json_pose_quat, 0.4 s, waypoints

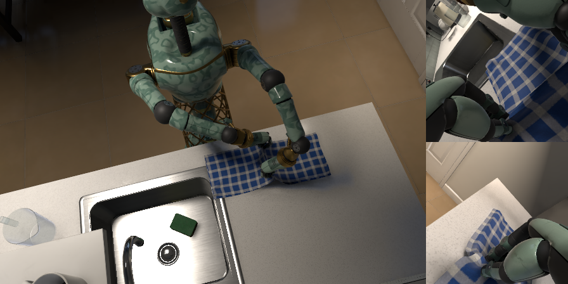R 369 190 972, 1 11 -99, 5 99 11, 0, tips 13 33 105, 18 43 106, 4 44 106. L 482 184 978, 7 3 -100, -7 100 2, 0, tips 14 -33 105, 18 -45 106, 5 -42 105. Camera 874 36 2182, -42 -1 -91, 21 97 -11
{"right": {"position": [0.369, 0.190, 0.972], "rotation": [0.005, 0.023, 0.998, 0.055], "gripper": 0.000, "thumb": [0.013, 0.033, 0.105], "index": [0.018, 0.043, 0.106], "middle": [0.004, 0.044, 0.106]}, "left": {"position": [0.482, 0.184, 0.978], "rotation": [0.034, -0.034, 0.999, 0.012], "gripper": 0.000, "thumb": [0.014, -0.033, 0.105], "index": [0.018, -0.045, 0.106], "middle": [0.005, -0.042, 0.105]}}

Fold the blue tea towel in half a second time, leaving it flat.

{"right": {"position": [0.366, 0.203, 1.054], "rotation": [0.015, 0.036, 0.977, 0.209], "thumb": [0.017, 0.068, 0.086], "index": [0.015, 0.021, 0.094], "middle": [0.004, 0.031, 0.098]}, "left": {"position": [0.480, 0.199, 1.062], "rotation": [0.106, -0.072, 0.991, 0.022], "thumb": [0.018, -0.069, 0.084], "index": [0.015, -0.019, 0.092], "middle": [0.004, -0.031, 0.099]}}
